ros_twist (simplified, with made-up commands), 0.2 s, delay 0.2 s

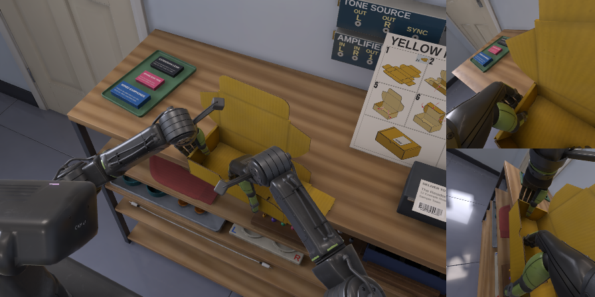R 501 -51 801, -2 -4 -100, 59 81 -5, 96, tips 16 -8 123, 21 105 125, 3 105 125, -13 107 122, -28 104 102. L 564 95 815, 15 -31 -94, -59 -79 17, 7, tips 17 -40 122, 23 -65 126, 4 -57 123, -13 -57 122, -28 -59 109. Base. Camera -51 -345 1704, 55 34 -76, 47 -88 -6

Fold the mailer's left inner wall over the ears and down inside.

right_twist: {linear: {x: -0.002, y: 0.000, z: 0.001}, angular: {x: 0.00, y: 0.00, z: 0.00}}
right_gripper: {position: 0.096}
right_thumb: {thumb_x: 0.000, thumb_y: 0.000, thumb_z: 0.000}
right_index: {index_x: 0.000, index_y: 0.000, index_z: 0.000}
right_middle: {middle_x: 0.000, middle_y: 0.000, middle_z: 0.000}
right_ring: {ring_x: 0.000, ring_y: 0.000, ring_z: 0.000}
right_little: {little_x: 0.000, little_y: 0.000, little_z: 0.000}
left_twist: {linear: {x: 0.000, y: 0.004, z: -0.017}, angular: {x: 0.35, y: -0.27, z: 0.00}}
left_gripper: {position: 0.000}
left_thumb: {thumb_x: -0.002, thumb_y: 0.010, thumb_z: 0.006}
left_index: {index_x: 0.001, index_y: -0.009, index_z: 0.006}
left_middle: {middle_x: 0.003, middle_y: -0.002, middle_z: 0.005}
left_ring: {ring_x: 0.000, ring_y: 0.000, ring_z: 0.000}
left_little: {little_x: 0.000, little_y: 0.000, little_z: 0.000}
cmd_vel: {linear: {x: 0.000, y: 0.000}, angular: {z: 0.00}}
